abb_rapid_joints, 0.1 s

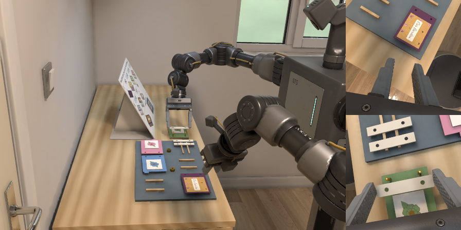R joints 92 69 -97 103 -64 24 -137, 474 -369 873, 3 53 -85, 100 -6 0, 84. L joints 88 51 -70 122 -71 10 -89, 482 179 976, 14 -55 -82, -97 -26 1, 28. Torso joints 656. Base. Camera 747 1015 1483, -16 -91 -37, -99 16 4
T_ROB_R: MoveAbsJ [92.3,68.5,-97.3,103.2,-63.9,24.2,-137.2], vmax, fine, tool0;
T_ROB_R: g_MoveTo 84.4;
T_ROB_L: MoveAbsJ [87.6,50.7,-69.9,122.1,-71.2,10.0,-89.4], vmax, fine, tool0;
T_ROB_L: g_MoveTo 27.6;
Set_torso [656.2];
Set_base [0.0,0.0,0.0];

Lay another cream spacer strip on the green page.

T_ROB_R: MoveAbsJ [92.0,68.1,-97.0,103.9,-63.5,23.7,-136.1], vmax, fine, tool0;
T_ROB_R: g_MoveTo 78.5;
Set_base [-0.2,0.0,0.0];
